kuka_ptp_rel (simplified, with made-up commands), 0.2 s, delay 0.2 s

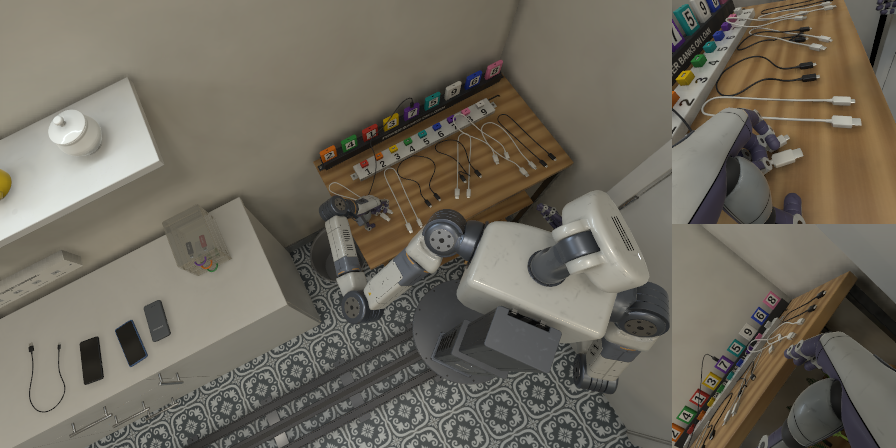R joints -25 12 -10 104 112 -45 -20, 346 -30 841, -3 100 2, 100 3 1, 96, tips 15 -12 123, 21 106 124, 4 106 125, -13 107 122, -28 104 102. L joints -49 21 58 110 94 -86 -46, 156 452 835, -11 -42 -90, -97 26 0, 33, tips 16 -14 109, 15 -80 110, 6 -44 74, -10 -40 66, -21 -39 60. Torso joints 723. Base. Camera -270 212 2256, 23 25 -94, 42 -90 -13

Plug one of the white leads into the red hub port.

L: PTP_REL {A1 -0.85, A2 -0.71, A3 0.84, A4 -0.77, A5 0.60, A6 -0.55, A7 -1.77}
